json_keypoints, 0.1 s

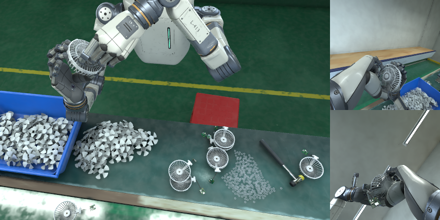R 430 -107 582, -13 76 64, -1 -64 76, 78, tips 16 2 125, 21 95 125, 3 95 125, -14 88 122, -28 91 108. L 430 -88 598, 12 -74 -66, -94 13 -31, 36, tips 15 -11 113, 15 -81 115, 6 -44 75, -10 -40 66, -21 -40 59. Camera 797 164 1006, -50 -12 -86, -14 99 -5
{"right": {"points": [445.0, -198.1, 505.4, 430.0, -75.5, 544.6, 429.0, -138.6, 619.4], "thumb": [16.3, 2.0, 124.6], "index": [21.4, 94.7, 125.3], "middle": [3.2, 95.1, 125.3], "ring": [-13.6, 88.4, 121.7], "little": [-27.7, 90.8, 108.3]}, "left": {"points": [416.1, 0.9, 677.5, 403.8, -84.5, 589.5, 456.6, -91.6, 606.9], "thumb": [15.4, -11.3, 113.4], "index": [15.3, -81.1, 114.7], "middle": [6.1, -43.5, 74.6], "ring": [-9.7, -40.3, 66.3], "little": [-21.0, -39.5, 59.3]}}

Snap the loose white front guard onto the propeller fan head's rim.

{"right": {"points": [445.9, -202.2, 502.6, 430.8, -84.5, 547.5, 430.0, -137.8, 610.8], "thumb": [19.2, 58.9, 110.5], "index": [20.0, 62.8, 123.3], "middle": [3.8, 78.3, 124.2], "ring": [-12.6, 83.5, 121.7], "little": [-28.1, 91.6, 108.7]}, "left": {"points": [415.3, 3.7, 680.8, 400.4, -81.2, 592.0, 457.4, -89.1, 610.7], "thumb": [15.4, -5.2, 119.9], "index": [15.8, -90.3, 124.2], "middle": [6.1, -43.3, 75.0], "ring": [-9.7, -40.4, 66.4], "little": [-21.2, -39.4, 58.7]}}
